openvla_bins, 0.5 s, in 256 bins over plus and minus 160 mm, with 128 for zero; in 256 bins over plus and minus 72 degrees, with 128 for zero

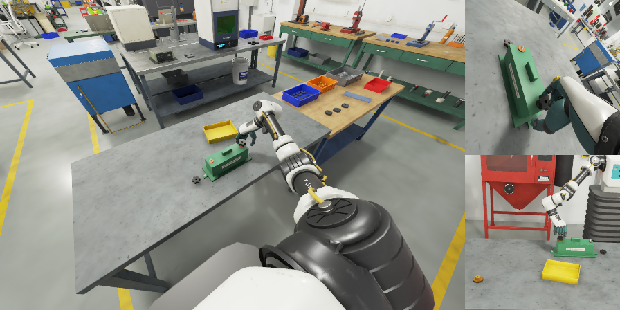R 69 -63 852, 0 67 74, -98 -13 13, 36, tips 15 13 124, 14 85 125, 7 43 74, -10 40 66, -21 39 60. Base. Head -36 47. Camera 708, 0 -67 -74

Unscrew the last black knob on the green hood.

145 137 118 128 151 154 85 128 128 128 129 124 128 128 128 128 128 128 128 128 128 128 128 128 128 128 128
